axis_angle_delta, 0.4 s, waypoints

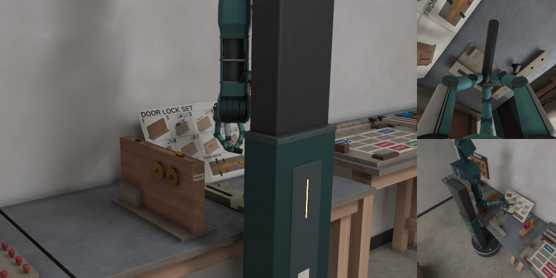R 287 -195 156, -11 -7 -99, -98 -17 12, 16, tips 0 -17 151, 13 7 151, -16 9 150. Base. Camera -925 1018 592, 72 -66 -23, -68 -74 0

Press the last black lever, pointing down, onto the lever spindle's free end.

position: 1.4 7.7 7.2; rotation: 0.96 0.03 0.26 8.5; gripper: 1.8; thumb: 0.0 2.5 -1.5; index: -3.3 -1.9 -2.8; middle: 3.3 -1.8 -2.6
